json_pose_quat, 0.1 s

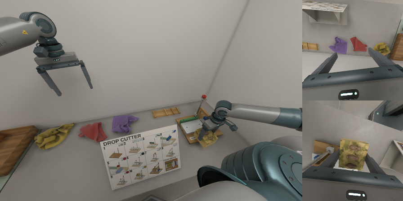R 286 -543 943, 0 0 -100, 9 100 0, 93. L 682 99 1285, 0 0 -100, 0 100 0, 128. Base. Camera 130 -43 1569, 68 -35 -64, -46 -89 0
{"right": {"position": [0.286, -0.543, 0.943], "rotation": [0.001, 0.046, 0.999, -0.001], "gripper": 0.093}, "left": {"position": [0.682, 0.099, 1.285], "rotation": [0.001, 0.000, -1.000, -0.001], "gripper": 0.128}, "base": [0.000, 0.000, 0.000]}

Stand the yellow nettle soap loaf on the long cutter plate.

{"right": {"position": [0.299, -0.540, 0.948], "rotation": [0.000, 0.106, 0.994, -0.001], "gripper": 0.087}}
